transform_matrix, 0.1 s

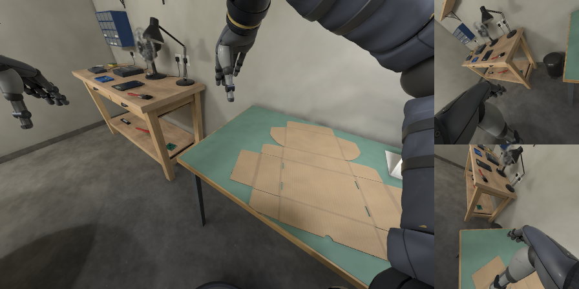R 502 -102 1170, -1 0 -100, 100 0 -1, 96, tips 15 -12 123, 21 106 124, 4 106 125, -13 107 122, -28 104 102. L 520 325 1137, -1 0 -100, -100 0 1, 96, tips 15 12 123, 21 -106 124, 4 -106 125, -13 -107 122, -28 -104 102. Base. Head -10 39. Camera 138 -15 1294, 76 -14 -64, -18 -98 0
right matrix: 0.000 1.000 -0.005 0.502 1.000 0.000 0.000 -0.102 0.000 -0.005 -1.000 1.170; gripper: 0.096; thumb: 0.015 -0.012 0.123; index: 0.021 0.106 0.124; middle: 0.004 0.106 0.125; ring: -0.013 0.107 0.122; little: -0.028 0.104 0.102
left matrix: 0.001 -1.000 -0.005 0.520 -1.000 -0.001 0.000 0.325 0.000 0.005 -1.000 1.137; gripper: 0.096; thumb: 0.015 0.012 0.123; index: 0.021 -0.106 0.124; middle: 0.004 -0.106 0.125; ring: -0.013 -0.107 0.122; little: -0.028 -0.104 0.102
base: 0.000 0.000 0.000
head: -0.181 0.689

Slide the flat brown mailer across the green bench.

right matrix: 0.000 1.000 -0.001 0.499 1.000 0.000 0.000 -0.102 0.000 -0.001 -1.000 1.172
left matrix: 0.001 -1.000 -0.001 0.517 -1.000 -0.001 0.000 0.325 0.000 0.001 -1.000 1.139
base: 0.015 0.000 0.000
